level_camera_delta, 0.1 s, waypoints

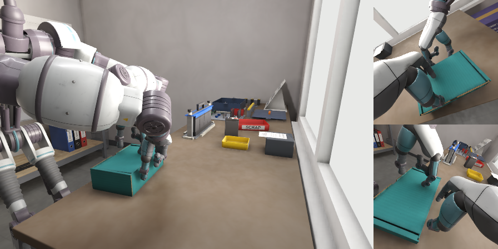R -115 309 620, -24 97 8, 31 0 95, 42, tips 22 16 153, 22 101 155, 8 54 93. L -197 268 705, -19 98 -4, -93 -17 32, 40, tips 22 -14 153, 22 -96 154, 9 -53 87. Base. Camera 364, 0 26 97, 100 0 0

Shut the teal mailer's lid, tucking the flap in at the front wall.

R502500499500499500499t499500500i500500500m500500500 L498508501501500503518t500507500i500478500m500500506 B500500500
